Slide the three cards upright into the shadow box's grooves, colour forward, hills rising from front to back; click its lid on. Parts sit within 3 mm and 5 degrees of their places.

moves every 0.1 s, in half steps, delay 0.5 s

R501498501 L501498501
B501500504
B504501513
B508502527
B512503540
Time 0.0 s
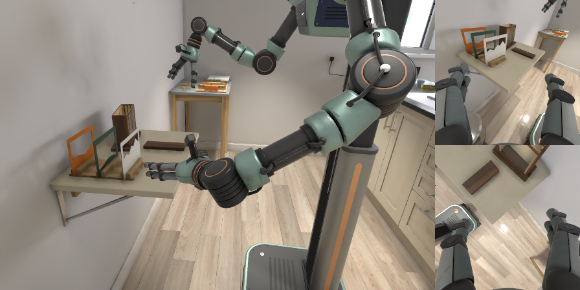C523 R463555556468593483428487568126t500425646i512574647m488574647e554533555 L476580408451526583585495552126t500575645i512426647m488426647e571521370

B515504552
B518505562
R503498500 B521506569
B522506573
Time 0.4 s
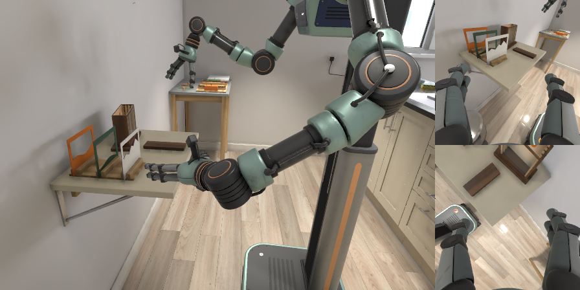C523 R460554553468593482426487566126t500425646i512574647m488574647e552533554 L477580405448526582584495554126t500575645i512426647m488426647e572521370

B523507576
B522507577
B521506572
B519506566
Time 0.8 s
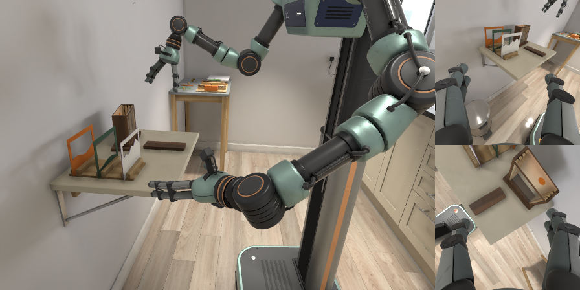C523 R443555529472593478416487553126t500425646i512574647m488574647e535533546 L483580386436526572574495567126t500575645i512426647m488426647e582521367

B517505559
B514504548
B511503537
B507502525
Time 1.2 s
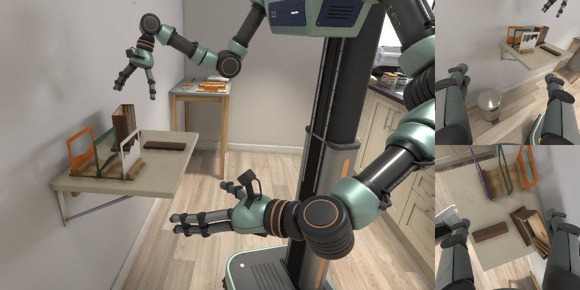C523 R426555492477593472406487533126t500425646i512574647m488574647e512533529 L498580361421526556557495582126t500575645i512426647m488426647e597521365

L501496504 B503500511
hold
hold
hold
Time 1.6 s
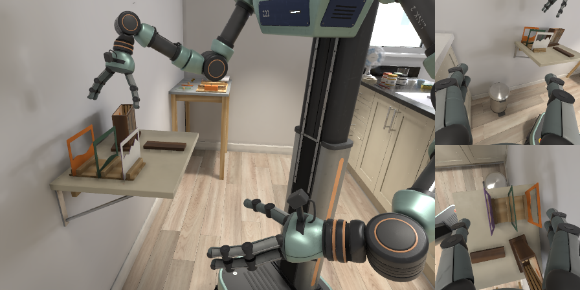C523 R419555462482593469402487517126t500425646i512574647m488574647e497533512 L512580345413526543543495590126t500575645i512426647m488426647e610521365

hold
hold
hold
hold
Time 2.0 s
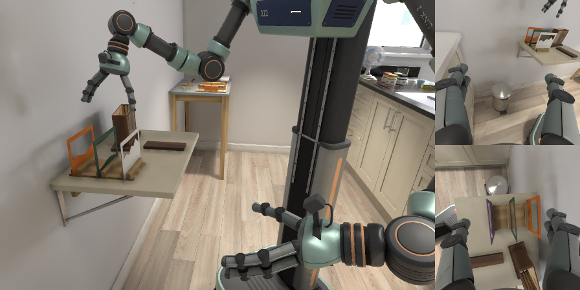C523 R419554457483593468402487514126t500425646i512574647m488574647e494533507 L515580343412526540540495592126t500575645i512426647m488426647e614521366

hold
R496508507497498497500t500503500i500497500m500497500
R489522511496498496500t500512500i500489500m500489500
R479538516492496494500i500488500m500488500
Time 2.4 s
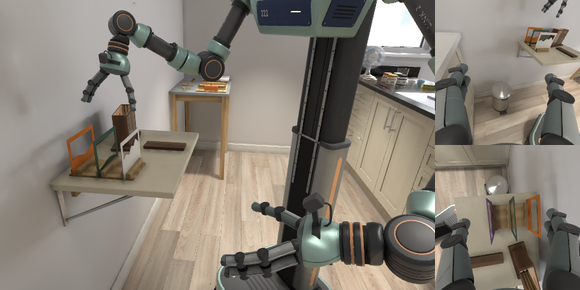C523 R419555457483593468402487514126t500425646i512574647m488574647e494533508 L515580343412526540540495592126t500575645i512426647m488426647e614521366

R475546520486496492500t500510499i500489499m500489499
R472552523484496490500t500507499i500490499m500490499
R473550524484496490500t500506500i500489500m500489500
R479538518487498493500t500506500i500488500m500488500
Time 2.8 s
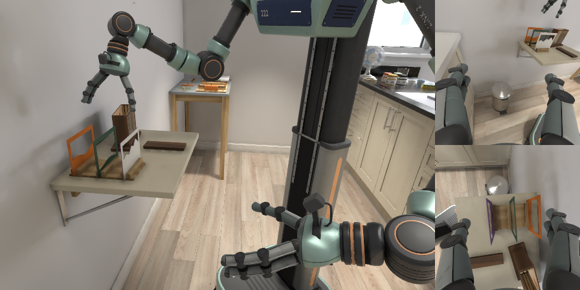C523 R418556457485593467402488513126t500427646i512571647m488571647e493533508 L515580343412525540540495592126t500575645i512426647m488426647e614521366

R489524511492500494500t500506500i500487500m500487500
R497512506t500508500i500488500m500488500
R500502503t500508500i500488500m500488500
Rt500509500i500488500m500488500
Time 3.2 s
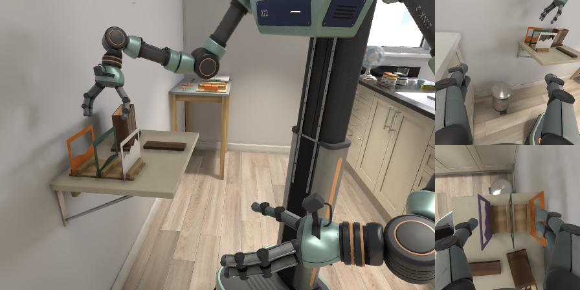C523 R413566461492590458401496511098t500441645i512556646m488556646e489531515 L514580343412526540540495592126t500575645i512426647m488426647e614521366

Rt500509500i500488500m500488500
Rt500509500i500488500m500488500
Rt500510500i500488500m500488500
Rt500512500i500495500m500495500
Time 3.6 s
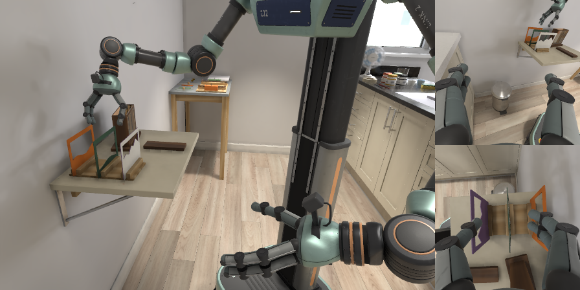C523 R410571462496588453401500510076t500448646i512542647m488542647e487529518 L514580343412526540540495592126t500575645i512426647m488426647e614521366

Rt500512500i500495500m500495500
Rt500512500
Rt500502499i500497499m500497499
R503496503t500509498i500492498m500492498
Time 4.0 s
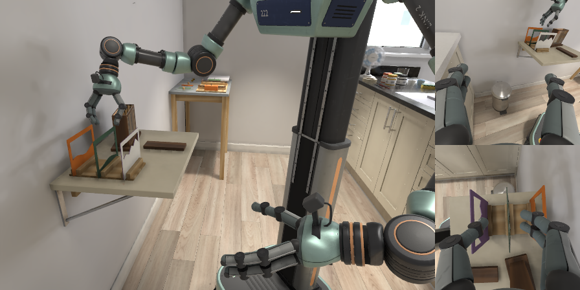C523 R410571463495588453401500510051t500459646i512528647m488528647e486529519 L515580343412526540540495592126t500575645i512426647m488426647e614521366

Rt500502500i500499500m500499500
Rt500509498i500495499m500495499
Rt500501501i500504501m500504501
Ri500503501m500503501
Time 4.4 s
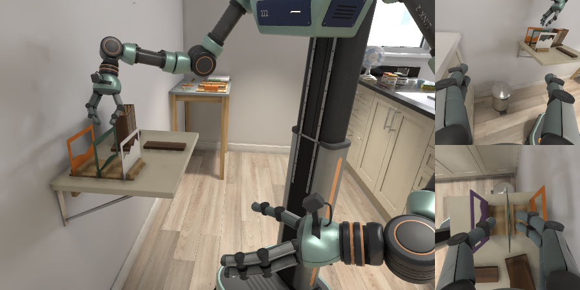C523 R410571462495588453401500510031t500473646i512522647m488522647e487529518 L515580343412526540540495592126t500575645i512426647m488426647e614521366

R503498503
R501506501t500504500i500496500m500496500
R501520499t500505500i500495500m500495500
R500534497499500501500t500505500i500495500m500495500
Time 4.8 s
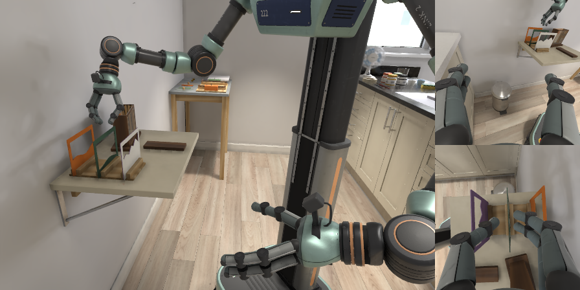C523 R410571463495588453401500510021t500479644i512517646m488517646e487529519 L515580343412526540540495592126t500575645i512426647m488426647e614521366

R501544499t500504500i500495500m500495500
R501542501t500504500i500495500m500495500
R501530501t500504500i500495500m500495500
R501516501t500504500i500495500m500495500
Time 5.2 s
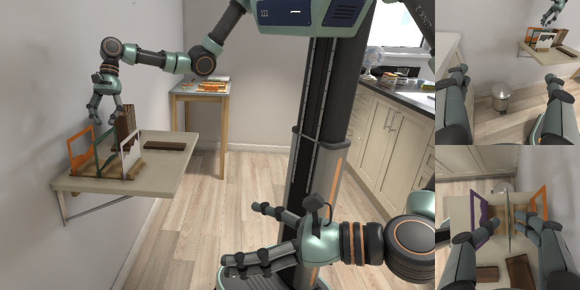C523 R410572463495588454401500510021t500480645i512519646m488519646e487529519 L515580343412526540540495592126t500575645i512426647m488426647e614521366

Rt500504500i500495500m500495500
Rt500504500i500495500m500495500
Rt500504500i500495500m500495500
Rt500505500
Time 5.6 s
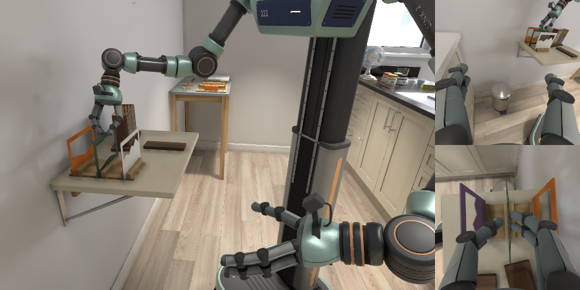C523 R410581462495588453401500510010t500485645i512513647m488513647e488530517 L514580343412526540540495592126t500575645i512426647m488426647e614521366

R501494501t500502499i500498499m500498499
R501488501t500506497i500495497m500495497
R501474501t500510495i500492496m500492496
R501458504t500510495m500492496
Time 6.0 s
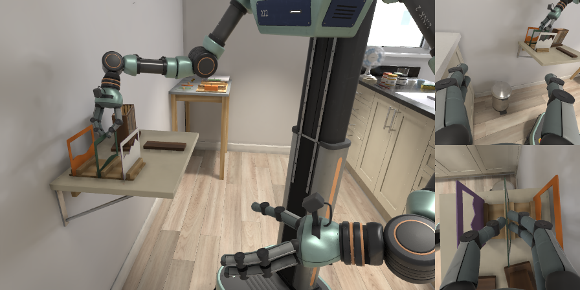C523 R410582462495588453401500510001t500490645i512507647m488508647e488530517 L515580343412526540540495592126t500575645i512426647m488426647e614521366

R500442506t500510495m500492496
R501432507i500492497
R501416516499496499500
R501406530497494500500
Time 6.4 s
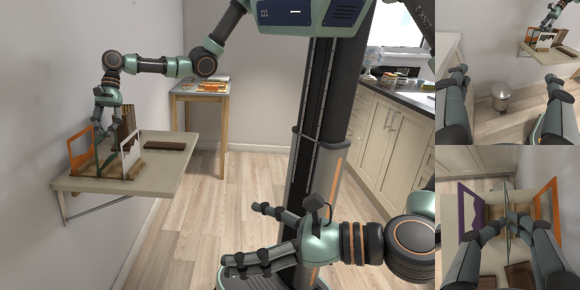C523 R410581462495588453401500511000t500491645i512506646m488506647e488530517 L514580343412526540540495592126t500575645i512426647m488426647e614521366

R499406549499494501500
R500414568499492501500
R500430585497492503500
R500446596497492503500
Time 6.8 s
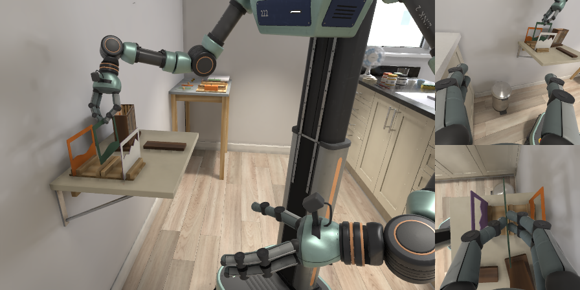C523 R410568463495588453401500510000t500492645i512506647m488506646e487529519 L515580343412526540540495592126t500575645i512426647m488426647e614521366

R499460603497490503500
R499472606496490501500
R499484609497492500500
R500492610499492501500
